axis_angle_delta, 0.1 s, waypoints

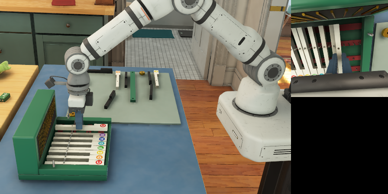R 698 69 950, 1 0 -100, -10 -100 0, 11. Camera 647 1046 1571, -15 -87 -47, -99 14 5

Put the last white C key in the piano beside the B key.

position: 0.0 0.0 -1.0; gripper: 0.0
